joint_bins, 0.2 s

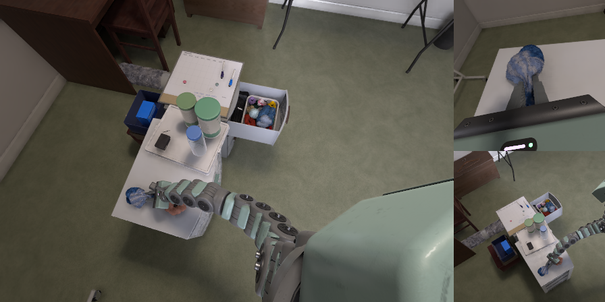R joints 5 -1 14 20 59 -12 140, 618 -103 232, 74 16 -65, 21 -98 0, 17. Torso joints 356. Base. Camera 233 -54 1173, 9 -35 -93, -97 -24 0

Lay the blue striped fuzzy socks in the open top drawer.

132 127 131 132 121 125 143 21 128 128 128 128
